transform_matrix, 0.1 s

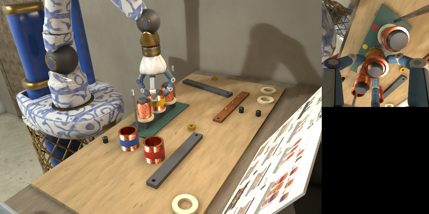R 356 164 99, 0 0 -100, 98 18 0, 55, tips 0 -36 140, 31 18 138, -30 18 138. Base. Camera 993 -407 498, -65 60 -46, 71 70 -9
matrix: -0.178 0.984 0.001 0.356 0.984 0.178 0.000 0.164 -0.001 0.001 -1.000 0.099; gripper: 0.055; thumb: 0.000 -0.036 0.140; index: 0.031 0.018 0.138; middle: -0.030 0.018 0.138
base: 0.000 0.000 0.000

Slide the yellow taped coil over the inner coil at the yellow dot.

matrix: -0.178 0.984 0.001 0.356 0.984 0.178 -0.001 0.165 -0.001 0.001 -1.000 0.099; gripper: 0.057; thumb: 0.000 -0.036 0.142; index: 0.031 0.019 0.141; middle: -0.031 0.019 0.141
